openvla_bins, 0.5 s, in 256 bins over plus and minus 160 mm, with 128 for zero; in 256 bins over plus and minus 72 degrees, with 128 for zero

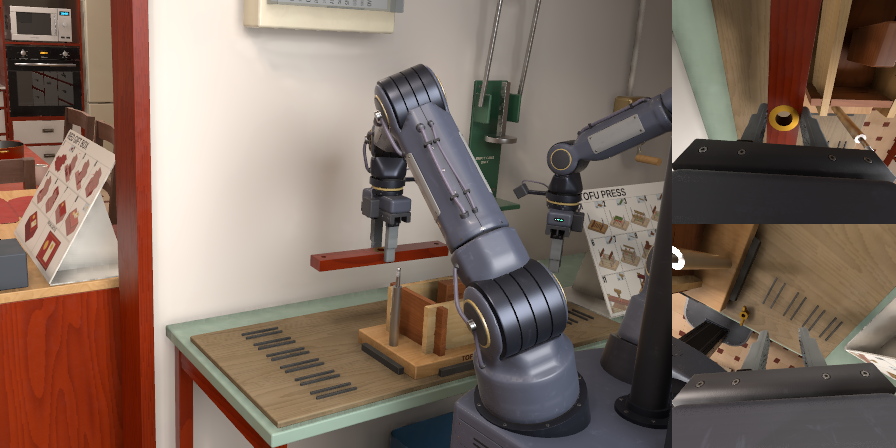R 456 83 1534, -5 97 25, 36 -21 91, 38. L 93 56 1467, -5 97 26, 47 25 -84, 40. Base. Camera 1402, 5 -97 -25

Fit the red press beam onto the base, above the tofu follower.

128 128 128 128 128 128 87 214 109 81 128 123 127 55 128 128 128
